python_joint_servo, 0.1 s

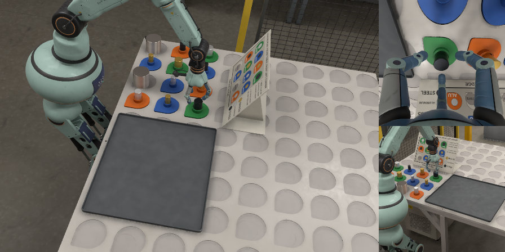R joints 3 39 99 1 33 -65, 505 -23 84, 2 0 -100, 48 88 1, 63, tips 0 -40 147, 34 19 147, -34 20 147. Torso joints 278. Base. Camera 595 -1305 1292, -5 67 -74, 98 16 7
arm.servo_j([0.047, 0.689, 1.724, 0.022, 0.573, -1.140])
arm.gripper.move(0.063)
arm.move_thumb(0.000, -0.040, 0.147)
arm.move_index(0.034, 0.019, 0.147)
arm.move_middle(-0.034, 0.020, 0.147)
torso.move(0.278)
base.move(0.000, 0.000, 0.000)

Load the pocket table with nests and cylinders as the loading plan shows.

arm.servo_j([0.045, 0.578, 1.813, 0.014, 0.603, -1.132])
arm.gripper.move(0.101)
arm.move_thumb(0.000, -0.058, 0.146)
arm.move_index(0.050, 0.029, 0.146)
arm.move_middle(-0.051, 0.030, 0.146)
